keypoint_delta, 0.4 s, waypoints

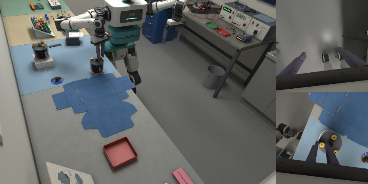R -181 828 1243, 1 100 0, -67 1 -75, 27. L 334 713 1371, 0 100 0, -86 0 -51, 128. Base. Camera 948, 8 68 73, 99 -11 0

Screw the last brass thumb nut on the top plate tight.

R500500500484501492516501509 L500500500
